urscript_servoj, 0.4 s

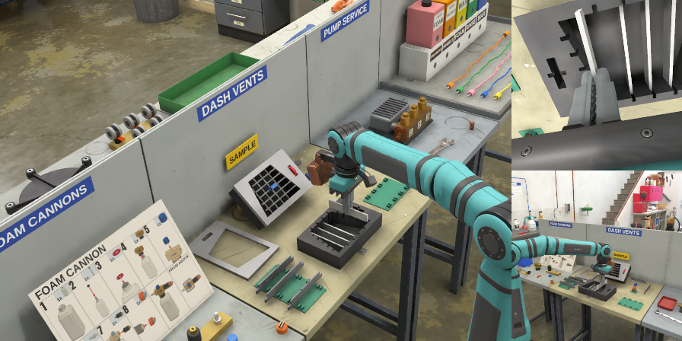R joints 8 -6 109 0 77 -22, 581 -77 86, 0 0 -100, -24 97 0, 2. Camera -452 914 1234, 68 -46 -58, -60 -79 -8
servoj([0.1460, -0.1102, 1.9001, -0.0044, 1.3511, -0.3919])
rq_move(249)

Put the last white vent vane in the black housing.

servoj([0.1283, -0.1126, 1.9194, 0.0027, 1.3382, -0.3677])
rq_move(254)
